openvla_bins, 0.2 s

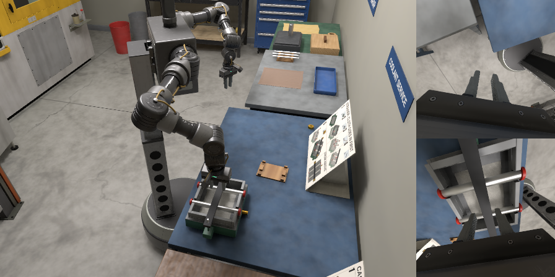R 40 197 1298, 8 65 76, -96 -16 23, 41. L 125 -332 1990, 2 78 62, -75 42 -51, 26. Base. Camera 1954, -3 -79 -62

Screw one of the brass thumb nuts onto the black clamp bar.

128 128 128 128 128 128 96 128 128 128 128 128 128 61 129 128 128
